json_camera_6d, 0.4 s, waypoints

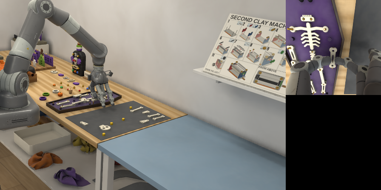R -264 21 2112, -8 94 33, 64 30 -71, 8, tips 0 -18 158, 30 111 168, 0 13 160, -30 110 167. Base. Camera 786, 7 -94 -34
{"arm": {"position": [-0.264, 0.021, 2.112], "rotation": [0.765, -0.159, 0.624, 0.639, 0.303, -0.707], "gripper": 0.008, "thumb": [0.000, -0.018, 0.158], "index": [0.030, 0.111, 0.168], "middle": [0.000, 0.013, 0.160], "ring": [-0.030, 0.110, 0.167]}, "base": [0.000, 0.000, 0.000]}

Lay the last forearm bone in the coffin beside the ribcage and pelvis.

{"arm": {"position": [-0.264, 0.027, 2.114], "rotation": [0.765, -0.159, 0.624, 0.639, 0.303, -0.707], "gripper": 0.000, "thumb": [0.000, -0.016, 0.157], "index": [0.030, 0.110, 0.168], "middle": [0.000, 0.010, 0.158], "ring": [-0.030, 0.110, 0.167]}, "base": [0.000, 0.000, 0.000]}
